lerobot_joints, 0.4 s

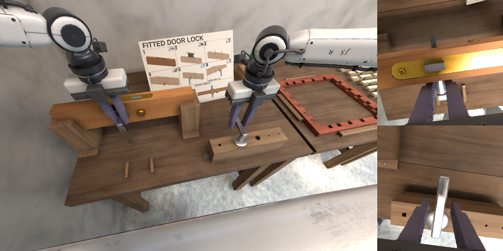R joints 103 52 -107 111 -83 82 55, 417 -235 121, -4 0 -100, 3 -100 0, 40. L joints 117 31 -121 97 113 -72 58, 470 157 156, -1 0 -100, 4 -100 0, 18. Torso joints 359. Base. Head -10 53. Camera 143 -12 520, 59 -10 -80, -17 -99 0
{"right_j1.pos": 102.9, "right_j2.pos": 52.4, "right_j3.pos": -106.6, "right_j4.pos": 111.4, "right_j5.pos": -83.0, "right_j6.pos": 82.4, "right_j7.pos": 55.2, "right_grip.pos": 32, "left_j1.pos": 117.2, "left_j2.pos": 31.1, "left_j3.pos": -121.3, "left_j4.pos": 97.3, "left_j5.pos": 112.5, "left_j6.pos": -72.4, "left_j7.pos": 58.2, "left_grip.pos": 14, "t1.pos": 359.0, "forward.pos": 0.0, "left.pos": 0.0, "turn_left.pos": 0.0, "pan.pos": -9.6, "tilt.pos": 53.2}

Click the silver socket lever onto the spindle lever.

{"right_j1.pos": 102.9, "right_j2.pos": 52.4, "right_j3.pos": -106.6, "right_j4.pos": 111.3, "right_j5.pos": -83.0, "right_j6.pos": 82.4, "right_j7.pos": 55.2, "right_grip.pos": 0, "left_j1.pos": 117.3, "left_j2.pos": 31.1, "left_j3.pos": -121.2, "left_j4.pos": 97.2, "left_j5.pos": 112.4, "left_j6.pos": -72.3, "left_j7.pos": 58.2, "left_grip.pos": 0, "t1.pos": 359.1, "forward.pos": 0.0, "left.pos": 0.0, "turn_left.pos": 0.0, "pan.pos": -9.6, "tilt.pos": 53.1}
